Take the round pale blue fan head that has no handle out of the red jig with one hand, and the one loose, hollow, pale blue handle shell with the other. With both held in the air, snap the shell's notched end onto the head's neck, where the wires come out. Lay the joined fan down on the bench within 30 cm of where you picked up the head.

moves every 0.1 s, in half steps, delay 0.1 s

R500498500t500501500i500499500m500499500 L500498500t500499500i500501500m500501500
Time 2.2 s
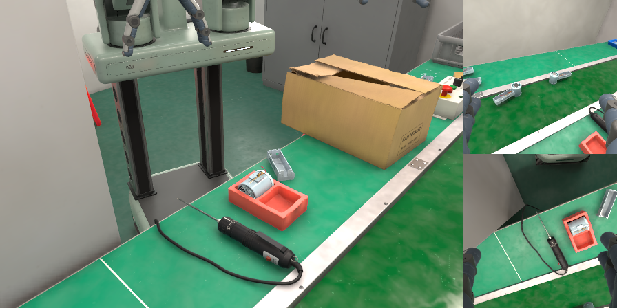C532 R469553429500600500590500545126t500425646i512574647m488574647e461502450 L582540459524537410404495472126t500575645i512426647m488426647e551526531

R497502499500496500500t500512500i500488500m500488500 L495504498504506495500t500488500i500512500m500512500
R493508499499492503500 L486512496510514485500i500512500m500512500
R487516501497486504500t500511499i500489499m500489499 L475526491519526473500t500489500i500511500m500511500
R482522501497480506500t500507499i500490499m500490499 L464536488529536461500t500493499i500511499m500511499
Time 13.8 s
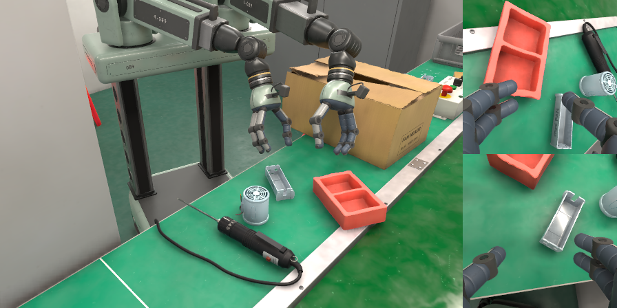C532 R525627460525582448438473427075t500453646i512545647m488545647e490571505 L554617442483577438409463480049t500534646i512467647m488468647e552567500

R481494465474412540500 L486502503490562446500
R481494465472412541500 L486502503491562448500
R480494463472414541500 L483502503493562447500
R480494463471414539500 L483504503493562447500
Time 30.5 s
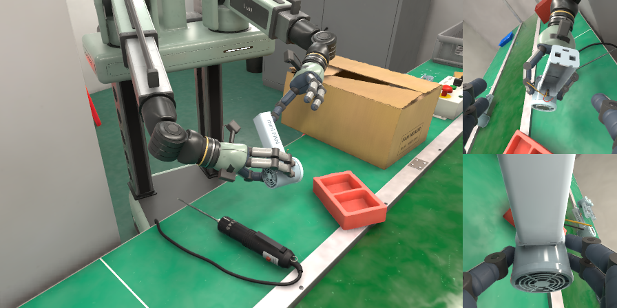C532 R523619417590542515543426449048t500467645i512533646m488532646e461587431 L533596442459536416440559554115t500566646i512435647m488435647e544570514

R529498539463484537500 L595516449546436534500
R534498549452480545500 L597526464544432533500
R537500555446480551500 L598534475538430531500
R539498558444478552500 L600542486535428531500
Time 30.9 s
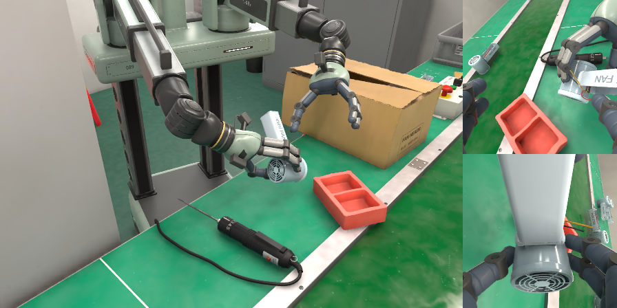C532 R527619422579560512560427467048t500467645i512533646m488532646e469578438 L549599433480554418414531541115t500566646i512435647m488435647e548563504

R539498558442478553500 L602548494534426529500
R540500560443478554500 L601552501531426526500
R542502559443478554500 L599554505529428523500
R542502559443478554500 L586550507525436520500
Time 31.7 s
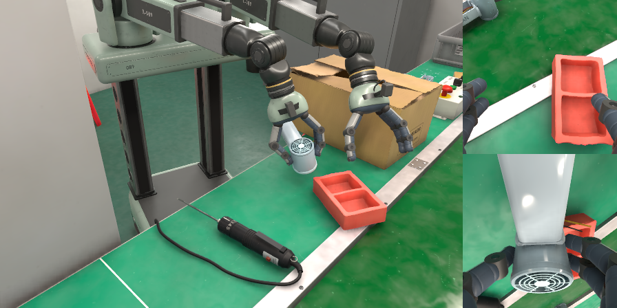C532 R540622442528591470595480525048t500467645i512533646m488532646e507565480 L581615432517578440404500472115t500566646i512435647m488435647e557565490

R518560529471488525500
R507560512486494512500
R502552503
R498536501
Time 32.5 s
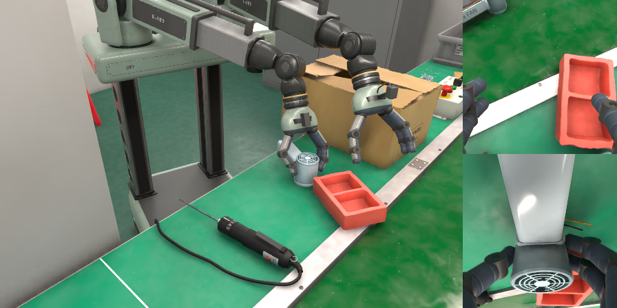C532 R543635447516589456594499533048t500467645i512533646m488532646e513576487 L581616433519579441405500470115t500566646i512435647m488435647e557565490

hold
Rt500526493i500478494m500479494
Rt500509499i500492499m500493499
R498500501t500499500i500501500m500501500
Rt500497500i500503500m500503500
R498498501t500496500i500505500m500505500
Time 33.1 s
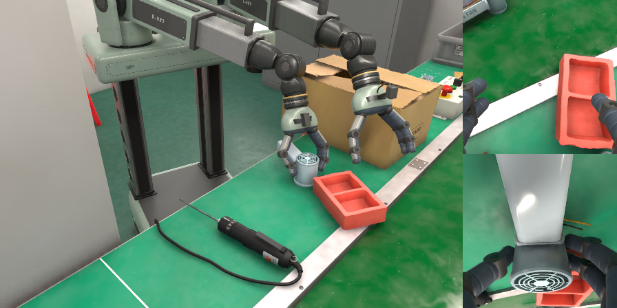C532 R543636447516589456594499533053t500464645i512535647m488534647e513576487 L581616433519579441405500470115t500566646i512435647m488435647e557565490

R496480509t500489500i500511500m500512500
R492456518i500509500
R484422529t500494500i500506500m500507500
R473402529m500502500 L497500499
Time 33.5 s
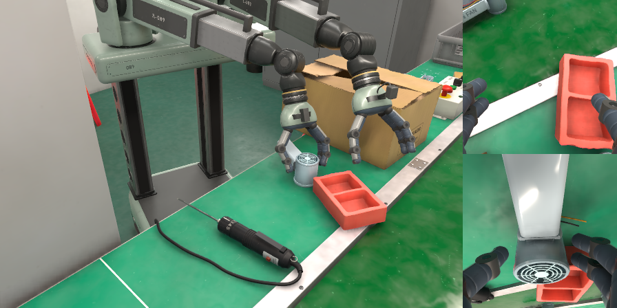C532 R542632449516589456594499533071t500455645i512543647m488544647e513574488 L581616433519579441405500470115t500566646i512435647m488435647e557565490

R442404503 L482506492500502500500
R412424469 L465514483500504500500
R386444440 L441522469499506498500
R378456428 L425532459500508496500
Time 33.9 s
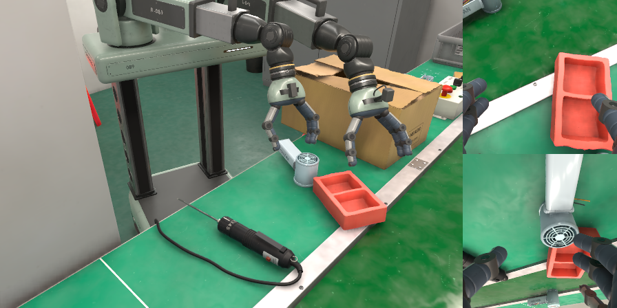C532 R532617448516589456594499533072t500455645i512544647m488544647e504562490 L578618431518579441404500471115t500566646i512435647m488435647e555566489

R376462425 L416544455500510496500
R375464423 L418560459500510496500
R375464423 L440568470
R375466423 L463574484
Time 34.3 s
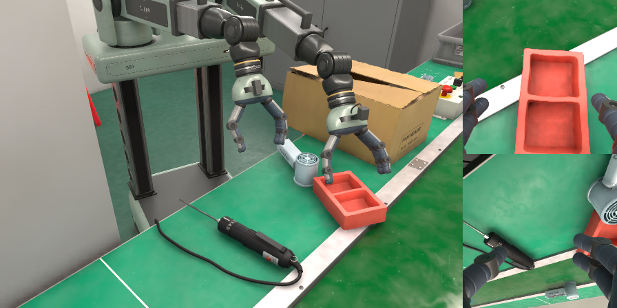C532 R511611435516589457594499533072t500455645i512544647m488544647e487556482 L565626424517578440403503476115t500566646i512435647m488435647e546572484

R375464423 L485564494
R377466422 L495552498
R380466425 L500530500
R386468431
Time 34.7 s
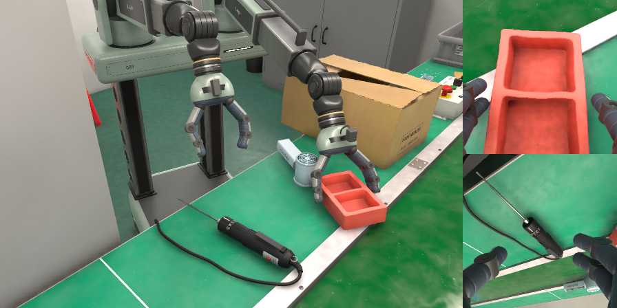C532 R490605422516589457594499533072t500455645i512544647m488544647e470552472 L562636422516578440403503477115t500566646i512435647m488435647e542582482

R403472442
R425478455
R455486472
hold
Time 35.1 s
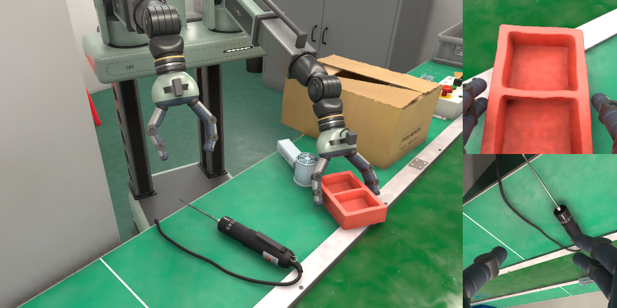C532 R474600412516589457594499533072t500455645i512544647m488544647e455548462 L562637422516578440403503477115t500566646i512435647m488435647e542583482

hold
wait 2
Lt500487500i500511500m500512500
L499500498i500512500
Li500511500m500512500
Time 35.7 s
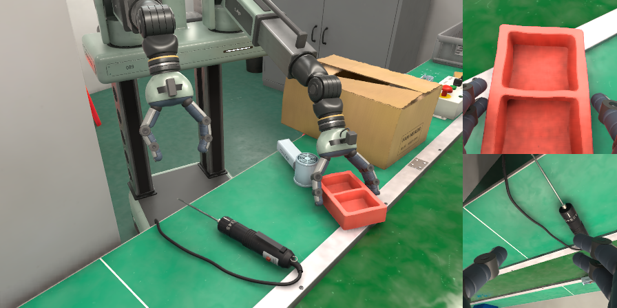C532 R473600412516589456594499533072t500455645i512544647m488544647e454548462 L562637422516578440403503477110t500564646i512437647m488437647e542583482

Lt500495500i500504500m500504500
Lt500502501i500504501m500504501
Lt500487502i500515501m500515501
Lt500471499i500525499m500526499
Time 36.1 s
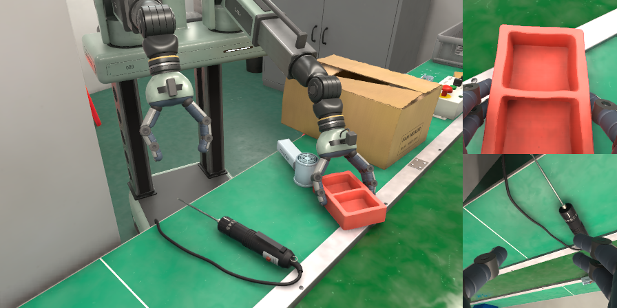C532 R473600412516589456594499533072t500455645i512544647m488544647e455548462 L562637422516578440403503477094t500556646i512446647m488446647e542583481

R500498500 Lt500465497i500527498m500527498
Lt500464495i500529496m500530496
Lt500465495i500528497
Lt500472497i500524498m500525498
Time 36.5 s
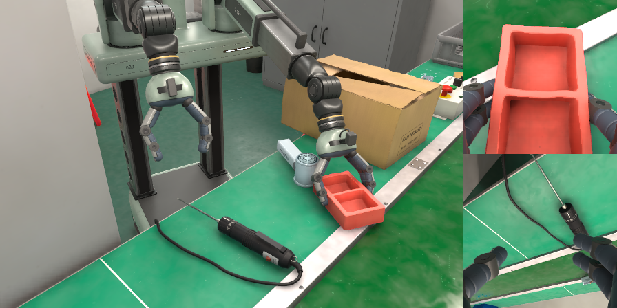C532 R473600412516589456594499533072t500455645i512544647m488544647e455548462 L562638422516578440403503477082t500551646i512451647m488451647e542584481

Lt500480498i500518499m500519499
Lt500488500i500512500m500512500
Lt500493500i500507500m500508500
Lt500496500i500504500m500505500
Lt500498500i500502500m500503500
Lt500499500i500501500m500502500
Lt500500501m500502500
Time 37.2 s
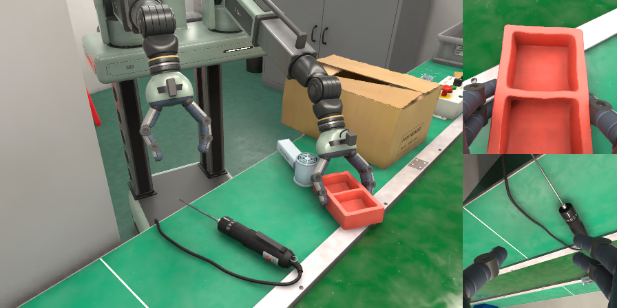C532 R473600412516589456594499533072t500455645i512544647m488544647e455548462 L562638422516578440403503477086t500554646i512451647m488451647e542584481

L501488497i500501500m500502500
L500468488t500499500m500502500
L486452476501494502500t500499500
L461448462501486502500t500495500i500503500m500504500
L431456454502474503500t500491500i500505500m500505500
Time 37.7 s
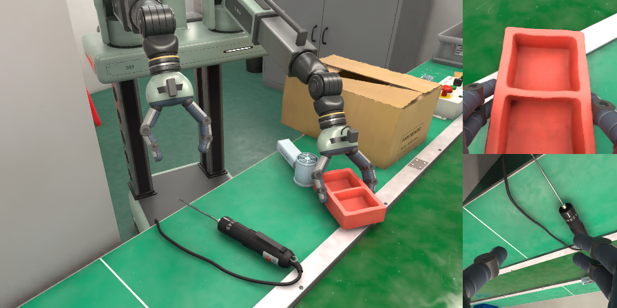C532 R473600412516589456594499533072t500455645i512544647m488544647e455548462 L561633420517578440403502476090t500557645i512450647m488450646e540579478

L406470454502466503500t500489501i500506500m500507500
L391482465502460503500t500488501i500507500m500508500
L383492483503458505500i500508500m500509500
L384496505503456505500
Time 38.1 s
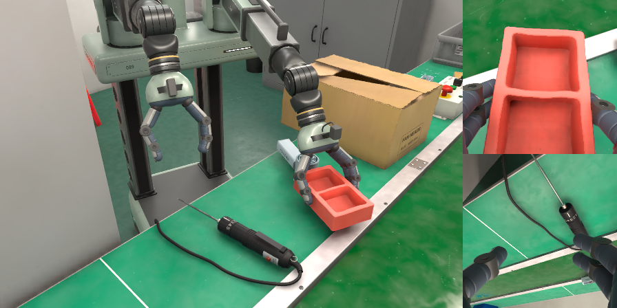C532 R473600412516589456594499533072t500455645i512544647m488544647e455548462 L546629413527580446410501457089t500555646i512449647m488449646e521575469

L386500529503456505500
L393504546505456504500
L398508555505458504500
L414520550505464504500t500492500i500507500
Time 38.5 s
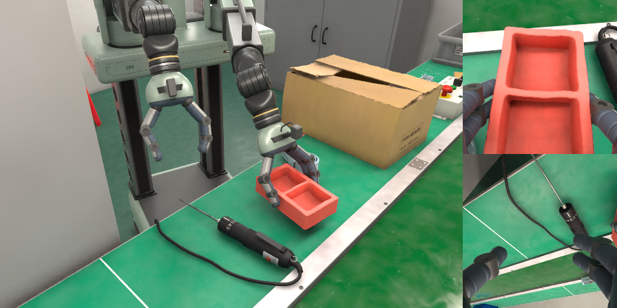C532 R473600412516589456594499533072t500455645i512544647m488544647e455548462 L529629417536581454421500438088t500554646i512450647m488449646e505575469

L439536539502474503500
L465546524
L485544511t500493500i500506500m500507500
L495530503t500494500
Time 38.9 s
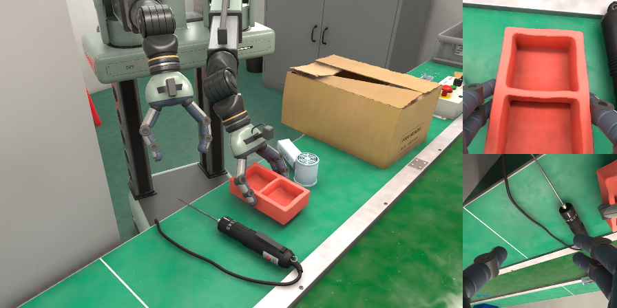C532 R473600412516589456594499533072t500455645i512544647m488544647e455548462 L517634424542583462433500426088t500554646i512450646m488450646e493578471

L498516501t500495501i500505501m500506501
hold
Lt500495501i500504500
Lt500491501i500506500
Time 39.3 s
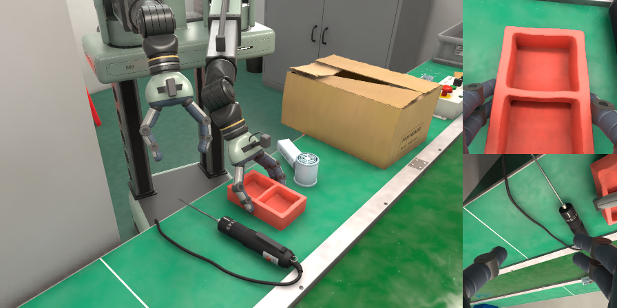C532 R473600412516589456594499533072t500455645i512544647m488544647e455548462 L517638424542583463433500426089t500555646i512450647m488450647e492582471

L501498502500498500500t500487501i500509500m500509500
Lt500486501m500511500
Lt500485500i500511500m500512500
hold
L500498500t500490500i500509500m500509500
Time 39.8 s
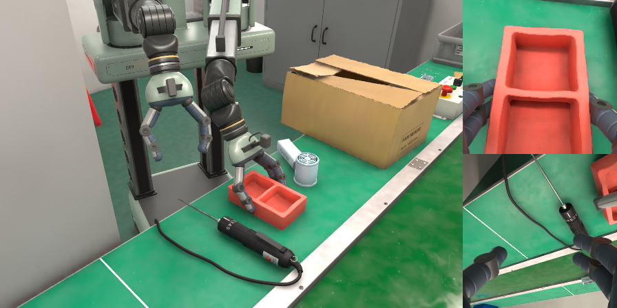C532 R473600412516589456594499533072t500455645i512544647m488544647e455548462 L517639424542583463434500425087t500553646i512450647m488450647e492582471

Lt500497500i500503500m500503500
L500500500t500502500i500499500m500499500
Lt500504500i500496500m500496500
L498496501t500505500i500495500m500495500
L491478509t500509500i500490500m500490500
L482458517t500506500i500492500m500493500
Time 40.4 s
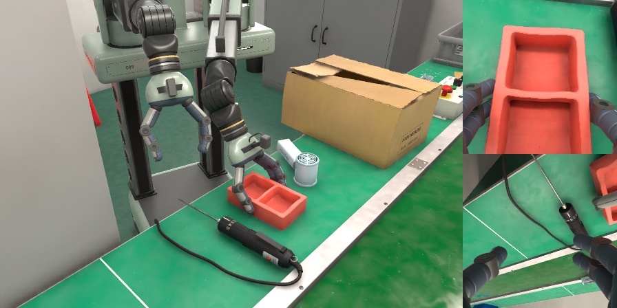C532 R473600412516589456594499533072t500455645i512544647m488544647e455548462 L517639424542583463434500425094t500557646i512446647m488446647e492582471

L472430525t500503500i500495500
L470412528
L472410525
L481424520
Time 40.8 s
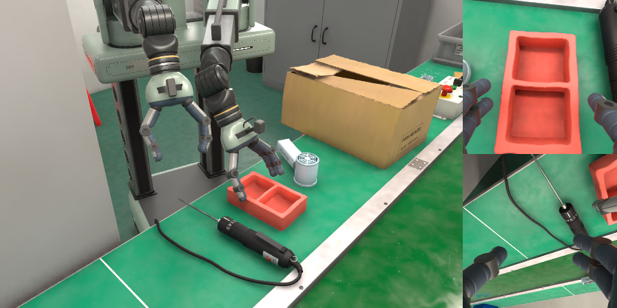C532 R473600412516589456594499533072t500455645i512544647m488544647e455548462 L513629428542583463434500425106t500562646i512439647m488440647e489574475

L490450510
hold
hold
hold
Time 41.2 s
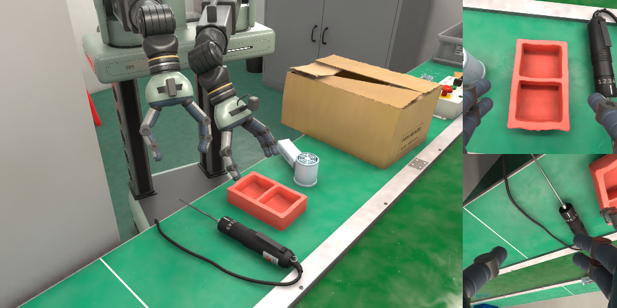C532 R473600412516589456594499533072t500455645i512544647m488544647e455548462 L510619430542583463434500425106t500562646i512439647m488440647e487566477

hold
L507504496508500510500
L513510490518500520500
L522518481529500532500
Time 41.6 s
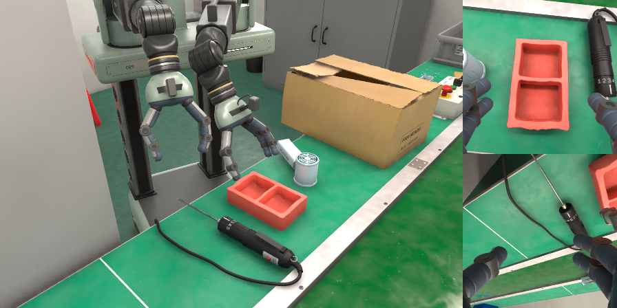C532 R473600412516589456594499533072t500455645i512544647m488544647e455548462 L511620429538586466434500425106t500562646i512439647m488440647e489565475

L527524474537500541500
L530528472542500547500
L530532472543500549500
L525548475536500544500
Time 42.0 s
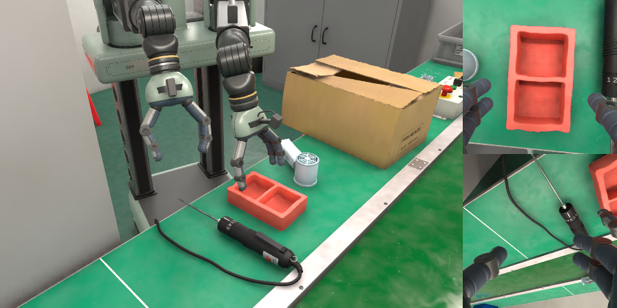C532 R473600412516589456594499533072t500455645i512544647m488544647e455548462 L515625426515598488434501425106t500562646i512439647m488440647e504563458

L519564480527500533500
L512566489516500521500
L505556497
L503534501
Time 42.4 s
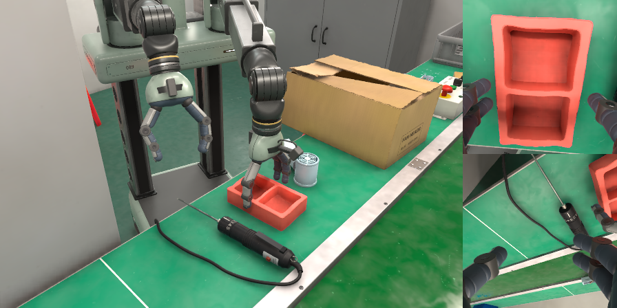C532 R473600412516589456594499533072t500455645i512544647m488544647e455548462 L517635423500600500434500425106t500562646i512439647m488440647e513569449

hold
hold
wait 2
L500500500t500488500i500511500m500511500
hold
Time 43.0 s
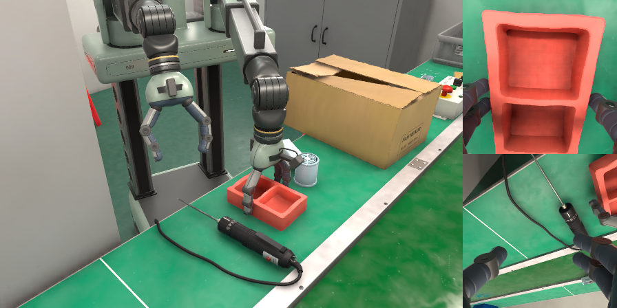C532 R473600412516589456594499533072t500455645i512544647m488544647e455548462 L517638423500600500434500425106t500562646i512439647m488440647e514573448

Lt500491500i500505500m500505500
Lt500494501i500503501m500504501
Lt500479500i500514501m500514501
Lt500466497i500526500m500526500
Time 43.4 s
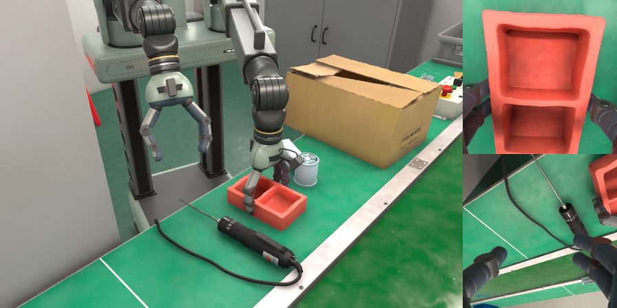C532 R473600412516589456594499533072t500455645i512544647m488544647e455548462 L517638423500600500434500425091t500553646i512446647m488446647e514573448

Lt500466496i500527499m500527499
Lt500464494i500530497m500531497
Li500530497
hold
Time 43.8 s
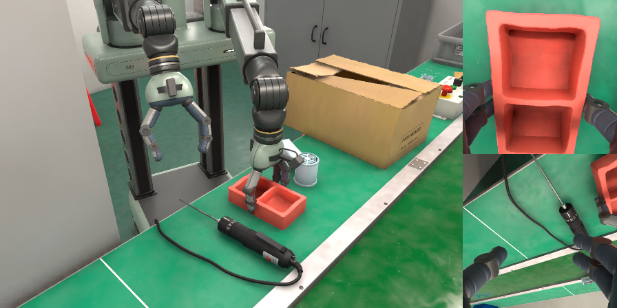C532 R473600412516589456594499533072t500455645i512544647m488544647e455548462 L517638423500600500434500425081t500548646i512450647m488450647e514573448

Lt500472495i500523498m500523498
Lt500479497i500517499m500517499
L500492500t500486499i500511500m500511500
L500482500t500492500i500507500m500507500
L500472500500506500500t500495500i500504500m500504500
L500468500500516500500t500497500i500502500m500502500
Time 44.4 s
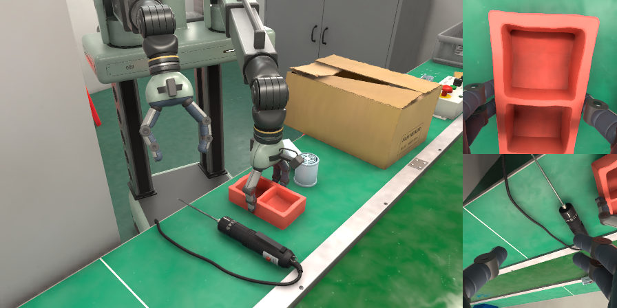C532 R473600412516589456594499533072t500455645i512544647m488544647e455548462 L517637423500600500434500425082t500550646i512451647m488451647e514572448

L501470502500536500500t500498500i500501500m500501500
L501476502500562500500t500498500i500501500
L501482502500588500500t500495500i500503500m500504500
L500488500500608500500t500491500i500506500m500507500
